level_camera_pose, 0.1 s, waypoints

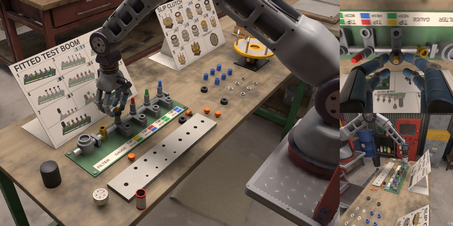R -172 679 909, 1 100 -1, -61 0 -80, 27, tips 19 -21 147, 18 22 147, -18 22 147, -18 -22 146. Base. Camera 1576, 2 61 79, 100 -3 0
R457670477501600499439500420027t500500500i500500500m500500500r500500500 B500500500

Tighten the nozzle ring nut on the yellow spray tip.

R457670477501600500450500413022t500499500i500498500m500496500r500504500
